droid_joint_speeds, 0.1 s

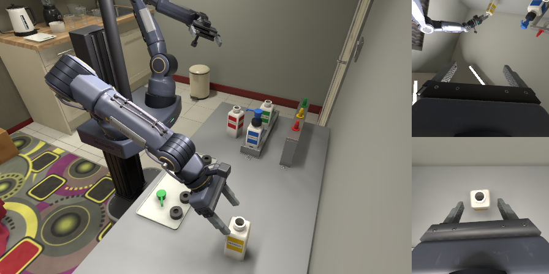R joints 35 37 25 76 -28 30 -14, 654 -394 167, 61 7 -79, 11 -99 0, 80. L joints 8 -30 -25 130 59 76 92, 292 206 405, 57 -82 -7, 74 55 -38, 110. Torso joints 526. Base. Camera 766 -763 722, -35 71 -62, 90 44 0

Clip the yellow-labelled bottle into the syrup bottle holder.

[-0.10, 0.29, -0.11, -0.17, -0.08, -0.13, 0.03, 0.28, 0.00, 0.00, 0.00, 0.00, 0.00, 0.00, 0.00, 0.00, 0.000, 0.000, 0.000, 0.00]
